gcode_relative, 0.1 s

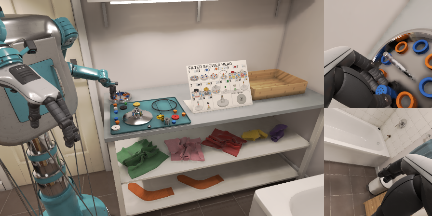R 524 -218 1228, 0 0 -100, 100 0 0, 96, tips 15 -12 123, 21 106 124, 4 106 125. L -100 635 821, -1 2 -100, 45 -90 -2, 13, tips 15 -31 124, 24 -58 125, 6 -61 123. Base. Camera 898 -427 1465, -43 77 -47, 88 48 -3

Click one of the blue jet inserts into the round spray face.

T2 G91 G1 X-0.1 Y0.5 Z2.3 A0.0 B0.0 C0.0 S0.0
